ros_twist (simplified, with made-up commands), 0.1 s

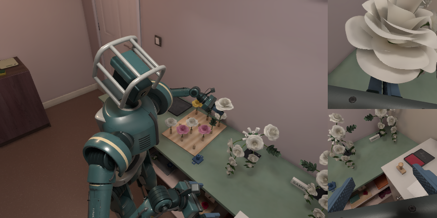R 439 -176 412, 63 59 -51, 68 -73 0, 110. L 368 486 305, 89 -8 -45, -11 -99 -5, 4. Base. Camera 451 -627 1147, -31 73 -61, 92 40 2

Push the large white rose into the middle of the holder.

right_twist: {linear: {x: 0.000, y: 0.000, z: 0.000}, angular: {x: 0.00, y: 0.00, z: 0.00}}
right_gripper: {position: 0.110}
left_twist: {linear: {x: 0.165, y: -0.170, z: 0.118}, angular: {x: 0.33, y: -0.08, z: -0.05}}
left_gripper: {position: 0.000}
cmd_vel: {linear: {x: 0.000, y: 0.000}, angular: {z: 0.00}}
